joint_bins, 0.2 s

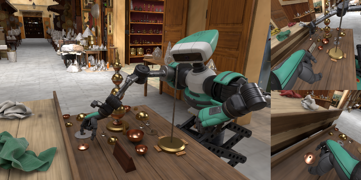R joints 121 0 -117 51 71 -74 128, 778 -41 70, 33 18 -93, 45 -89 -1, 42, tips 15 8 125, 15 86 125, 6 44 74, -10 40 66, -21 39 60. L joints 115 99 -74 102 134 -90 -26, 425 383 231, -29 -30 -91, -71 70 0, 25, tips 15 -19 125, 15 -74 125, 6 -44 74, -10 -40 66, -22 -39 60. Torso joints 68. Base. Camera 950 877 578, -41 -87 -29, -91 42 2

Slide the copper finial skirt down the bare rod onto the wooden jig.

119 124 127 116 126 129 131 113 128 128 128 128 128 128 128 128 128 128 128 128 128 128 128 128 128 128 128 128 128 128 66 128 128 128 128 128 128 128 128 128 128 128 128 128 128 128 128 128 128 128
